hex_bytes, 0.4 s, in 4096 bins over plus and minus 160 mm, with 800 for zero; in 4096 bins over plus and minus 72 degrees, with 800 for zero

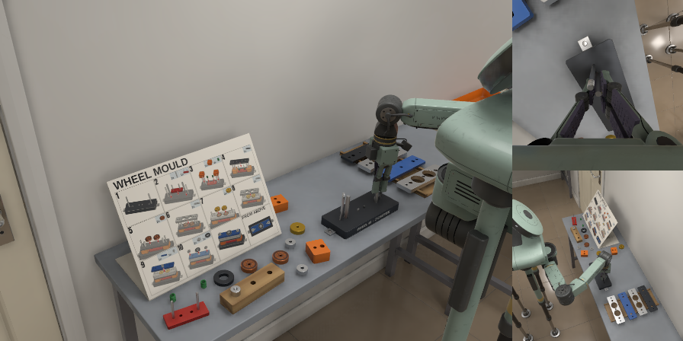R 368 781 1248, 0 100 0, 24 0 -97, 9. Base. Camera 865, 0 50 86, 100 0 0

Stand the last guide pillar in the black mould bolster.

8008007D4800800800FF6800800800
